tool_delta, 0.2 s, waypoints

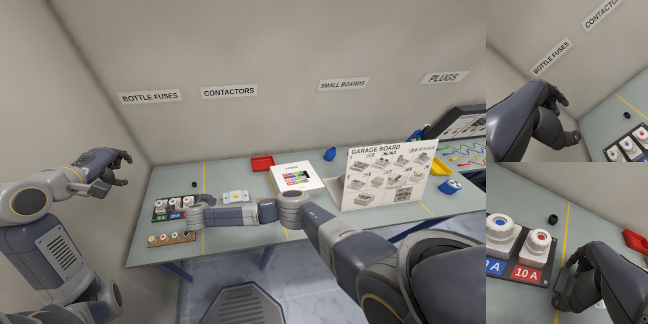R -181 704 344, -15 99 3, 10 -2 100, 38, tips 15 9 125, 15 80 125, 7 43 75, -10 40 66, -21 39 60. L -344 378 308, 0 92 39, 0 39 -92, 32, tips 15 -15 125, 15 -78 126, 7 -44 74, -10 -40 66, -22 -39 59. Base. Camera 725, 0 74 67, 100 0 0

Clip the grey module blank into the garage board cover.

R499500503500500500495t500504500i500495500m500500500r500500500l500500500 L500500500500500500499t500500500i500500500m500500500r500500500l501500500 B500500500
